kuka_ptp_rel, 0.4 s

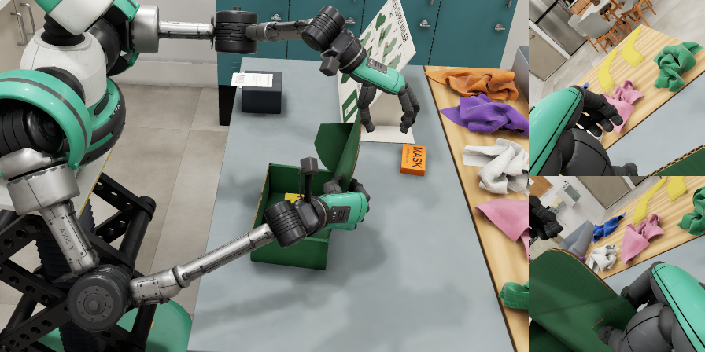R joints 33 29 -17 98 74 -48 51, 596 -74 987, 4 97 -25, 99 -7 -12, 3, tips 18 30 123, 21 48 125, 5 47 125, -12 47 120, -27 49 109. L joints 93 11 -63 73 42 -82 48, 658 -23 1093, 17 -2 -99, -98 9 -17, 48, tips 15 -17 124, 21 -79 126, 4 -79 126, -13 -80 122, -27 -82 109. Torso joints 234. Base. Camera 498 -1046 1719, -5 80 -60, 100 8 2

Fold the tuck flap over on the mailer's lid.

R: PTP_REL {A1 0.12, A2 -0.07, A3 -0.06, A4 -0.25, A5 0.06, A6 -0.01, A7 -0.12}
R: GRIP(0.0)
L: PTP_REL {A1 -2.60, A2 4.39, A3 0.51, A4 12.37, A5 -0.58, A6 -5.46, A7 4.92}
L: GRIP(50.1)
L: SET_thumb({thumb_x 0.5, thumb_y 0.2, thumb_z -0.1})
